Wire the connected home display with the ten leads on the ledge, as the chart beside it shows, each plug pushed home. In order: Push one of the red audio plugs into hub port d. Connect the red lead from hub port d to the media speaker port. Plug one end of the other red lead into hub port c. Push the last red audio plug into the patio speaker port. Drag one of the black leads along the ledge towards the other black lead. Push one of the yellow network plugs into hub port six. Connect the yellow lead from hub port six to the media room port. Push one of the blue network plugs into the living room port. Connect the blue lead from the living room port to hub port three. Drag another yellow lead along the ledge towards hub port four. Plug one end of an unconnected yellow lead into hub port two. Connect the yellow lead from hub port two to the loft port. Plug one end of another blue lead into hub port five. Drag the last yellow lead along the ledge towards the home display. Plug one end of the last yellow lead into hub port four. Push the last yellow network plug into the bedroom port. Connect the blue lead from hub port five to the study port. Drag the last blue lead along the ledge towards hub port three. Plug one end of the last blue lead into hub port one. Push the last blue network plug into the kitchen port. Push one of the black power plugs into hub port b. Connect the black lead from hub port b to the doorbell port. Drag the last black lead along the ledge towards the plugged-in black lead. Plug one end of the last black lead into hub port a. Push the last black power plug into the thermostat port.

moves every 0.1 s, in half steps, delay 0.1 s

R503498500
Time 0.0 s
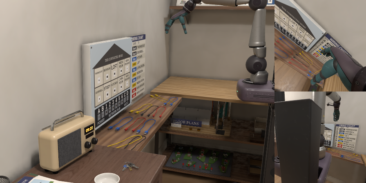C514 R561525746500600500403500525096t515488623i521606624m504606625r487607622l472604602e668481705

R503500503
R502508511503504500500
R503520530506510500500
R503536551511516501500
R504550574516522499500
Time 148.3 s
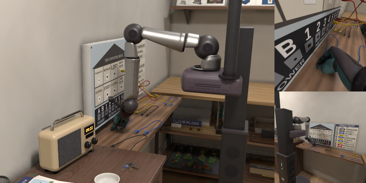C514 R469652660450587506513501599000t516538625i516556626m506544574r490540566l478539560e497522632

R515498487500490500500
R507494493
R500488497500498500500
R497476500500494500500
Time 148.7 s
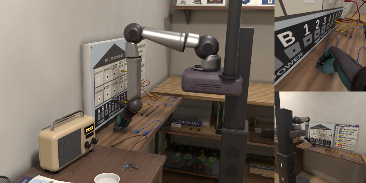C514 R471652658450587503507501600000t515538625i516556626m506544574r490540566l478539560e497521631

R501464504500488503500t500495500i499505500
R511456512501480507500t500489500i498511500
R521458521501474513500i499511500
R532472530500468518500t500493500
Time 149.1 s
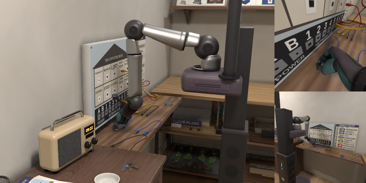C514 R471645659448585499498500600010t515529625i515564626m506544575r490540566l478539560e498516634

R540486536499464523500
R547500538497460524500
R553504541494458524500
R557508543494456524500
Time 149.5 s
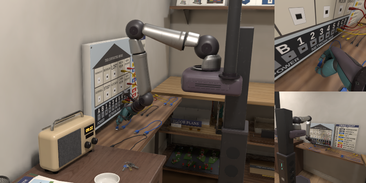C514 R477644664440579488479499598014t515527625i515567626m506544575r490540566l478539560e499521645

R562508546495456521500
R564510542495454518500
R560510535494454514500e516566560
R547508528492452509500e513552539
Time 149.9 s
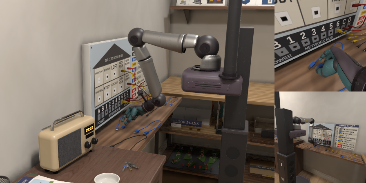C514 R486645670437571470455497589014t515527625i515567626m506544575r490540566l478539560e502532658

R527504524494452505500
R508498525497452503500
R496492525499452499500
R487486530500452497500
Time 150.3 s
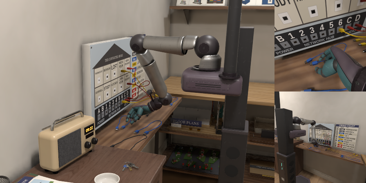C514 R491646674445568451432498574014t515527625i515567626m506544575r490540566l478539560e504537661

R481484530503452495500
R480484529504456496500
R480484526504460496500
R482486522503466497500
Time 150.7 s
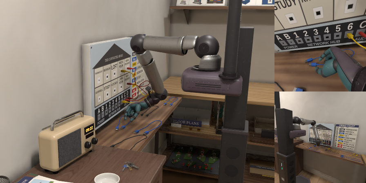C514 R489643678462570440415499553014t515527625i515567626m506544575r490540566l478539560e504536661

R483486517503472497500
R488490513503480497500e496504493
R491492511501486499500
R494496505501492499500
